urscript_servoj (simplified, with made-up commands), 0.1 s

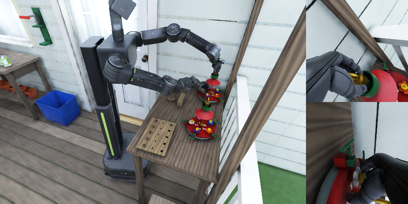R joints 63 -9 -92 43 21 -24 0, 652 153 49, 70 -12 -70, 23 97 6, 45, tips 8 13 104, 14 71 105, 3 69 105, -10 70 102, -23 71 92. L joints 105 6 -127 51 87 -74 96, 691 139 227, 0 0 -100, -64 -77 0, 18, tips 13 -24 105, 20 -54 105, 5 -54 105, -8 -34 52, -17 -33 47. Torso joints 768. Base. Camera 318 -921 774, -6 78 -62, 100 7 0
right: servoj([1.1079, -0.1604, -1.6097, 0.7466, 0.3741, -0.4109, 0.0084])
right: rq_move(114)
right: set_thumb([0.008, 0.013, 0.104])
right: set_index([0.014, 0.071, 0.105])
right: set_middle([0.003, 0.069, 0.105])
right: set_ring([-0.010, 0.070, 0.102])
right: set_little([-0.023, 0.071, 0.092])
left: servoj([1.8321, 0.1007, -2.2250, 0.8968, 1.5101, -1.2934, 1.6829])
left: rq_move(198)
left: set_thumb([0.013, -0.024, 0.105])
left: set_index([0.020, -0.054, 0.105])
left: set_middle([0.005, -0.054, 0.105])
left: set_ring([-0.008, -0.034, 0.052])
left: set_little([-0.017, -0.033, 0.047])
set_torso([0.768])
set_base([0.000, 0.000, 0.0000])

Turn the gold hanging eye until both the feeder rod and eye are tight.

right: servoj([1.1072, -0.1750, -1.6253, 0.7105, 0.4086, -0.3997, -0.0137])
right: rq_move(111)
right: set_thumb([0.013, 0.011, 0.104])
right: set_index([0.017, 0.069, 0.105])
right: set_little([-0.023, 0.072, 0.091])
left: servoj([1.8714, 0.2995, -2.1716, 1.1488, 1.4102, -0.9894, 1.3047])
left: rq_move(244)
left: set_thumb([0.014, -0.039, 0.100])
left: set_index([0.019, -0.046, 0.103])
left: set_middle([0.005, -0.049, 0.103])
left: set_ring([-0.008, -0.034, 0.050])
left: set_little([-0.017, -0.033, 0.045])
set_base([0.000, 0.000, 0.0001])
